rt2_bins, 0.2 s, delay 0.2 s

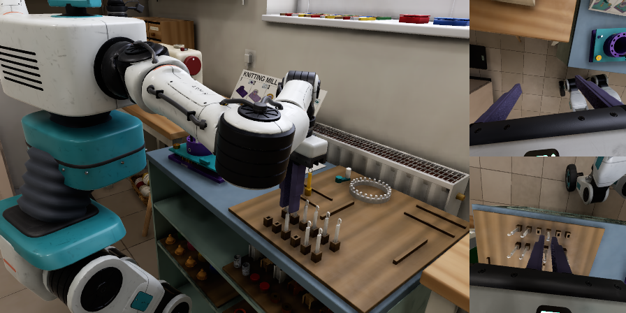R 245 -445 824, 0 0 -100, 28 96 0, 16. L 398 324 1007, 0 0 -100, 0 -100 0, 128. Base. Camera -358 -750 1236, 73 55 -41, 61 -79 1

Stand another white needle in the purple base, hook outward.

0 128 128 121 128 128 128 222 128 128 128 128 128 128 0 128 128 128
